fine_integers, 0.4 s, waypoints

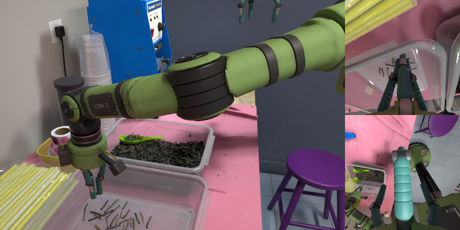R 477 32 1120, 0 0 -100, 0 -100 0, 102. L 363 624 791, 0 0 -100, 75 -66 0, 8. Camera -200 752 1267, 76 -47 -45, -53 -85 0
47662,3186,111964,-31410,16,4,10193,36338,62440,79089,28587,13010,39,786

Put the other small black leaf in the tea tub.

47657,3165,111962,-31408,26,4,10200,36316,62432,82056,28631,12897,-15,809
